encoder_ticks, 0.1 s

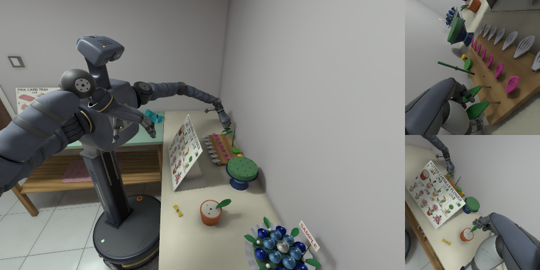R joints 100 64 -53 126 -66 87 -164, 360 -179 462, 0 0 -100, 57 82 0, 96, tips 15 -12 123, 21 106 124, 4 106 125, -13 107 122, -28 104 102. L joints 58 77 -87 46 154 -55 -122, 485 662 85, 32 19 -93, -57 82 -3, 20, tips 15 -22 124, 15 -72 126, 6 -43 74, -10 -40 66, -22 -39 59. Torso joints 719. Base. Camera 757 -569 802, -30 79 -53, 92 38 5
3189,2773,1445,3477,1293,3039,179,96,15,-12,123,21,106,124,4,106,125,-13,107,122,-28,104,102,2711,2924,1064,2570,3805,1420,657,20,15,-22,124,15,-72,126,6,-43,74,-10,-40,66,-22,-39,59,719,0,0,2048

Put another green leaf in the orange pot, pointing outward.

3189,2773,1445,3477,1294,3039,179,96,15,-12,123,21,106,124,4,106,125,-13,107,122,-28,104,102,2702,2909,1068,2546,3812,1415,645,20,15,-22,124,15,-71,126,6,-43,74,-10,-40,66,-21,-39,59,719,0,0,2048
